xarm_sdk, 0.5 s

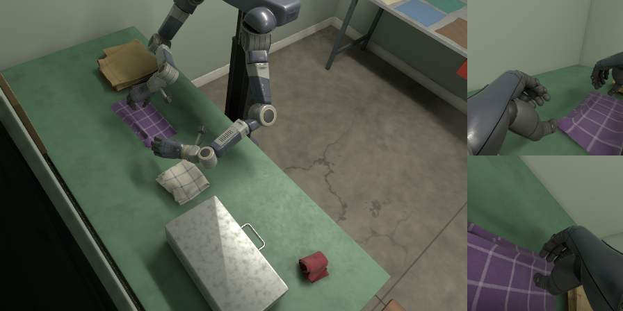R 494 -54 897, 2 -29 -96, 96 -26 10, 27, tips 14 26 124, 21 68 125, 4 68 125, -13 69 122, -28 71 109. L 528 189 918, -8 -79 -60, -82 40 -41, 32, tips 15 -23 124, 21 -71 125, 4 -71 126, -13 -71 122, -28 -74 109. Base. Camera 946 981 2041, -44 -40 -80, -76 64 10
right.set_servo_cartesian([493.9, -53.8, 896.8, 174.3, 16.1, 73.3])
right.set_gripper_position(242)
right.move_thumb(14.5, 25.9, 124.3)
right.move_index(21.2, 68.3, 125.1)
right.move_middle(3.8, 68.2, 125.4)
right.move_ring(-12.6, 68.8, 121.8)
right.move_little(-27.7, 70.8, 109.5)
left.set_servo_cartesian([527.9, 189.2, 918.4, -145.7, -43.3, -140.9])
left.set_gripper_position(287)
left.move_thumb(15.1, -23.2, 124.4)
left.move_index(21.2, -70.6, 125.3)
left.move_middle(3.6, -70.6, 125.6)
left.move_ring(-12.9, -71.0, 121.9)
left.move_little(-28.0, -73.5, 109.2)
base.move(0.0, 0.0, 0.0)

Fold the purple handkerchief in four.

right.set_servo_cartesian([455.0, 14.5, 884.1, 173.9, 23.0, 80.1])
right.set_gripper_position(241)
right.move_thumb(14.6, 25.7, 124.3)
right.move_index(21.1, 68.4, 125.0)
right.move_middle(4.0, 67.6, 125.3)
right.move_ring(-12.6, 69.1, 121.8)
right.move_little(-27.7, 71.0, 109.5)
left.set_servo_cartesian([531.5, 192.9, 921.6, -150.7, -53.4, -128.9])
left.set_gripper_position(312)
left.move_thumb(15.1, -21.5, 124.4)
left.move_index(21.2, -71.7, 125.3)
left.move_middle(3.6, -71.7, 125.7)
left.move_ring(-12.9, -72.8, 121.9)
left.move_little(-28.0, -74.2, 109.2)
base.move(0.0, -0.2, 0.0)
